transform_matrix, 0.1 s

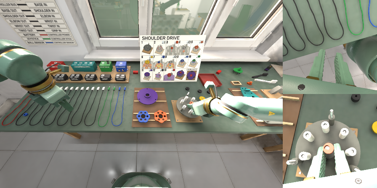R 478 -265 72, 56 8 -83, 31 -94 12, 17. L 416 304 158, 0 0 -100, -52 -85 0, 20. Base. Head 0 51. Camera 213 0 494, 63 0 -78, 0 -100 0
right matrix: 0.770 0.310 0.558 0.478 0.322 -0.943 0.079 -0.265 0.551 0.119 -0.826 0.072; gripper: 0.017
left matrix: 0.853 -0.521 0.000 0.416 -0.521 -0.853 0.004 0.304 -0.003 -0.004 -1.000 0.158; gripper: 0.020
base: 0.000 0.000 0.000
head: 0.000 0.891

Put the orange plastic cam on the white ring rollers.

right matrix: 0.806 0.313 0.503 0.478 0.324 -0.944 0.068 -0.265 0.496 0.108 -0.862 0.072; gripper: 0.013
left matrix: 0.854 -0.521 0.001 0.416 -0.521 -0.854 0.005 0.304 -0.001 -0.005 -1.000 0.158
